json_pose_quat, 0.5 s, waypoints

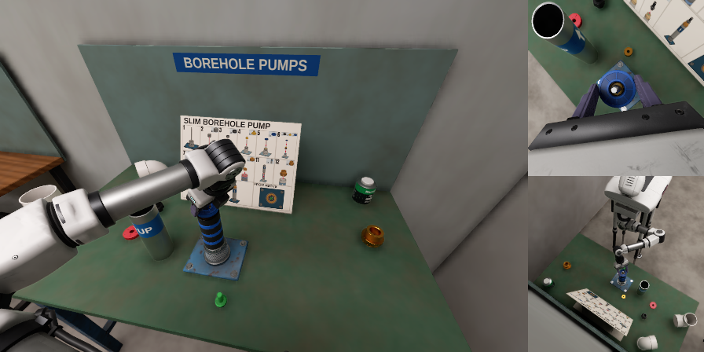R 651 207 248, 29 41 -86, 82 -57 0, 63. Base. Head 5 36. Camera 257 8 647, 80 7 -59, 9 -100 0
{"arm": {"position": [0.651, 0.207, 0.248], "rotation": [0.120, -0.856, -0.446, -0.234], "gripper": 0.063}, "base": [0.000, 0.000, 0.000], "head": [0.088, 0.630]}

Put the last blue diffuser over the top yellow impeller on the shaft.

{"arm": {"position": [0.651, 0.207, 0.236], "rotation": [0.120, -0.856, -0.446, -0.232], "gripper": 0.053}}
